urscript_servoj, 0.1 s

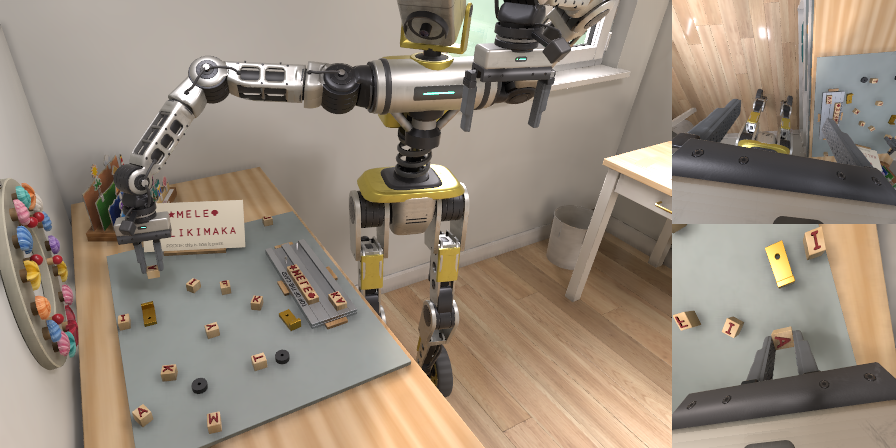R joints 56 102 -97 70 -57 49 -53, 222 -684 79, 17 2 -99, 13 -99 0, 25. L joints 136 0 -113 59 -40 98 -127, 442 -14 475, 0 0 -100, 0 -100 0, 110. Torso joints 484. Base. Camera 1157 -405 766, -83 13 -54, 15 99 0
servoj([0.9751, 1.7820, -1.6923, 1.2179, -0.9901, 0.8582, -0.9314]) # right
rq_move(197) # right
servoj([2.3822, 0.0001, -1.9772, 1.0321, -0.6933, 1.7094, -2.2204]) # left
rq_move(0) # left
set_torso([0.484])
set_base([0.000, 0.000, 0.0000])

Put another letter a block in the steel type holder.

servoj([0.9071, 1.8475, -1.6178, 1.4804, -1.1433, 0.7759, -0.7179]) # right
rq_move(253) # right
set_base([0.000, 0.000, 0.0003])
